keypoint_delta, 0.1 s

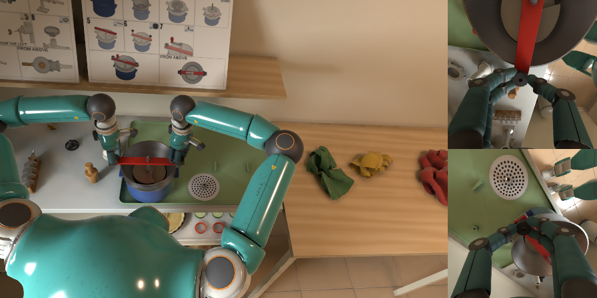R -35 862 604, -1 100 -1, -50 -1 -87, 15, tips 0 -16 145, 12 15 147, -12 16 147. L -248 864 585, 0 100 0, 17 0 -99, 15, tips 0 15 145, 12 -17 146, -12 -16 147. Base. Camera 1033, 10 79 60, 99 -13 0

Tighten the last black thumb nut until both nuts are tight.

R499499499503500507501500498t500498500i500502500m500502500 L500499500502500496498500504t500502500i500498500m500498500 B500500500
